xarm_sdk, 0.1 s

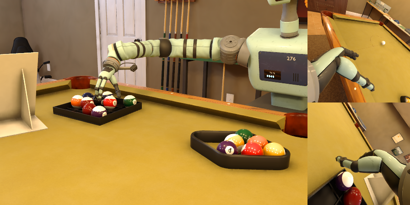R 685 -445 98, 27 1 -96, 88 39 25, 30, tips 66 22 89, 18 73 105, 3 56 105. L 244 471 273, 80 -38 -47, -22 -91 35, 81, tips 13 10 103, 18 -89 104, 3 -89 105. Base. Camera 1389 412 379, -73 -63 -27, -66 75 0
right.set_servo_cartesian([685.1, -445.1, 98.4, 165.3, 5.6, 112.5])
right.set_gripper_position(315)
right.move_thumb(66.5, 21.8, 89.3)
right.move_index(17.7, 72.8, 105.1)
right.move_middle(3.4, 55.7, 105.2)
left.set_servo_cartesian([243.9, 471.5, 272.5, 143.1, -54.0, 17.6])
left.set_gripper_position(850)
left.move_thumb(12.7, 10.3, 103.3)
left.move_index(17.8, -89.0, 104.3)
left.move_middle(3.4, -89.5, 105.3)
base.move(0.0, 0.0, 0.0)

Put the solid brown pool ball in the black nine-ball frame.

right.set_servo_cartesian([687.9, -488.6, 96.6, 166.6, 4.3, 104.1])
right.set_gripper_position(313)
right.move_thumb(66.4, 21.7, 89.4)
right.move_index(17.7, 72.7, 105.1)
right.move_middle(3.5, 55.8, 104.8)
